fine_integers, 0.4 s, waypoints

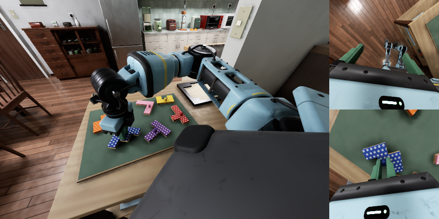R 463 -181 49, 8 4 -100, 41 -91 0, 14. L 361 246 287, 0 0 -100, 0 -100 0, 110. Base. Head -55 42. Camera 198 -69 393, 43 -61 -67, -82 -57 0
46327,-18121,4852,-30518,-6456,-1280,1365,36076,24581,28693,31401,21,-24,11000,0,0,0,-9610,7317

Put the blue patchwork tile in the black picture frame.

44735,-23789,9320,-31043,-3200,-1292,0,36067,24582,28698,31401,21,-21,11000,-13,-9,-1,-9608,7315
